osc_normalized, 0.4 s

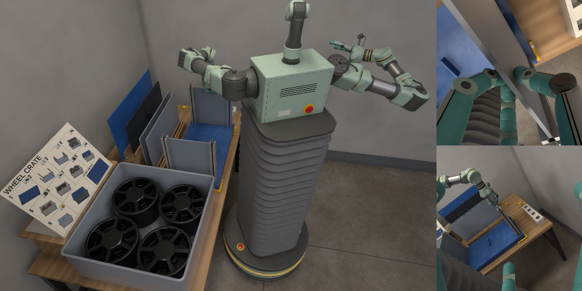R 332 -413 1236, 70 70 -13, 27 -43 -86, 142, tips 0 -82 146, 71 41 146, -71 41 146. L 609 193 957, 1 0 -100, 89 -46 1, 4, tips 0 13 146, 5 -6 146, -8 -6 145. Base. Camera -876 507 1892, 71 -17 -68, -25 -97 -3

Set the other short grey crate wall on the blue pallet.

[0.000, 0.000, 0.000, 0.000, 0.000, 0.000, -1.00, 0.000, 0.000, 0.000, 0.000, 0.000, 0.000, 0.000, 0.000, 0.000, 0.000, 0.003, 0.298, 0.000, 0.000, 0.000, 0.61, 0.000, 0.079, 0.003, 0.099, -0.044, 0.004, -0.067, -0.030, 0.016, 0.000, 0.000, 0.000]
